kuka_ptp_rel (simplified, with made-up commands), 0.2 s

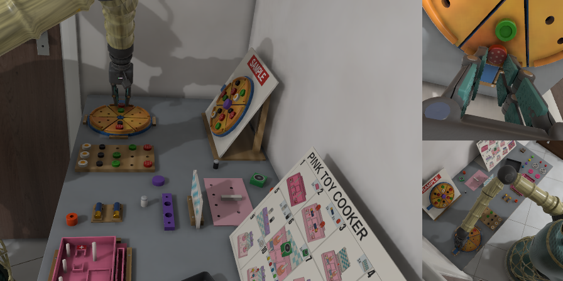R joints 122 3 48 98 -57 -35 2, 706 200 47, 10 27 -96, -93 36 0, 25. Torso joints 528. Camera 280 -1102 683, 47 73 -50, 87 -48 11

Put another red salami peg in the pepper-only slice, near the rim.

PTP_REL {A1 -0.15, A2 -0.22, A3 -0.29, A4 0.03, A5 -0.16, A6 0.41, A7 0.16}
GRIP(19.0)
